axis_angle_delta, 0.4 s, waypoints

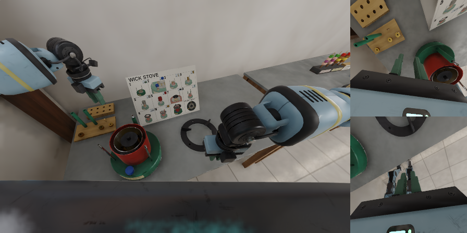R 295 -142 202, 2 1 -100, 6 -100 -1, 12. L 525 347 258, -1 0 -100, -33 -94 0, 28. Base. Camera 137 1 618, 64 0 -77, 1 -100 0

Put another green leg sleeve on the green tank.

left position: 3.3 10.4 -4.8; rotation: 0.01 -0.02 -1.00 25.7
base: 0.0 0.0 0.0
